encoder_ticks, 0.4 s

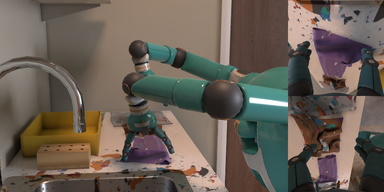R joints 121 76 -74 99 117 -107 -126, 456 -242 106, -22 0 -98, -98 0 22, 99, tips 0 -59 145, 12 58 147, -12 57 146. L joints 118 57 -80 89 -63 85 55, 510 90 28, -19 -21 -96, 98 -5 -18, 126, tips 0 77 145, 12 -74 147, -12 -74 147. Torso joints 393. Base. Camera 637 1159 412, -11 -98 -18, -99 11 -1
3422,2914,1208,3173,3385,834,609,99,0,-59,145,12,58,147,-12,57,146,3390,2702,1142,3060,1328,3020,2671,126,0,77,145,12,-74,147,-12,-74,147,393,0,0,2048

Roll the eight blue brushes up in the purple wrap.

3423,2913,1208,3171,3385,833,609,100,0,-59,145,12,58,147,-12,58,146,3380,2721,1141,3060,1333,3031,2655,126,0,74,146,12,-74,147,-12,-74,147,393,0,0,2048
